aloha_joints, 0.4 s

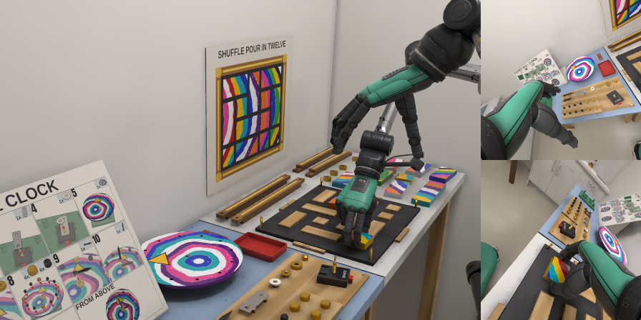R joints 108 36 -124 115 81 -25 9, 404 3 32, 0 -1 -100, 30 95 -1, 45, tips 16 16 124, 23 77 125, 6 76 125, -10 43 56, -22 42 51. L joints 41 79 8 132 85 -101 40, 377 309 337, 0 0 -100, -100 0 0, 96, tips 15 12 123, 21 -106 124, 4 -106 125, -13 -107 122, -28 -104 102. Torso joints 251. Base. Camera 364 1119 574, 26 -91 -32, -96 -28 1
[0.714, 1.375, 0.141, 2.298, 1.483, -1.769, 0.698, 1.00, 0.015, 0.012, 0.123, 0.021, -0.106, 0.124, 0.004, -0.106, 0.125, -0.013, -0.107, 0.122, -0.028, -0.104, 0.102, 1.892, 0.631, -2.161, 2.009, 1.419, -0.443, 0.156, 0.47, 0.016, 0.016, 0.124, 0.023, 0.077, 0.125, 0.006, 0.076, 0.125, -0.010, 0.043, 0.056, -0.022, 0.042, 0.051, 0.251, 0.000, 0.000, 0.000]

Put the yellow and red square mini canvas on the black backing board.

[0.714, 1.376, 0.140, 2.297, 1.482, -1.768, 0.698, 1.00, 0.015, 0.012, 0.123, 0.021, -0.106, 0.124, 0.004, -0.106, 0.125, -0.013, -0.107, 0.122, -0.028, -0.104, 0.102, 1.873, 0.620, -2.167, 1.997, 1.385, -0.435, 0.176, 0.32, 0.016, 0.030, 0.122, 0.023, 0.068, 0.124, 0.006, 0.069, 0.123, -0.011, 0.043, 0.056, -0.021, 0.041, 0.051, 0.251, 0.000, 0.000, 0.000]
